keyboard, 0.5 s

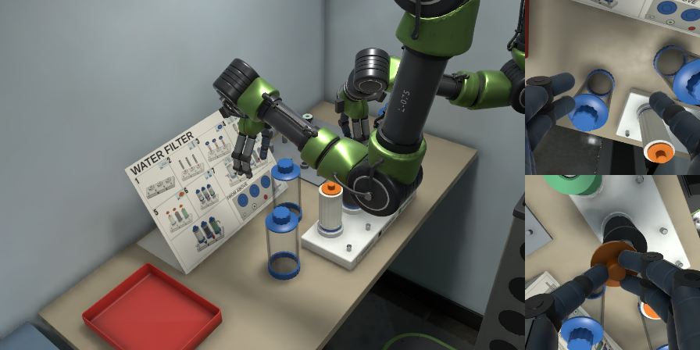R 178 744 1098, 3 100 -2, 41 -3 -91, 8, tips 0 -12 145, 12 14 146, -12 13 147. L -63 709 990, -8 100 -5, 49 8 87, 66, tips 0 42 146, 12 -41 147, -12 -41 147. Base. Camera 1774, -4 60 80, 100 6 0

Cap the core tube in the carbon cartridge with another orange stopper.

R> d1 s3 x8
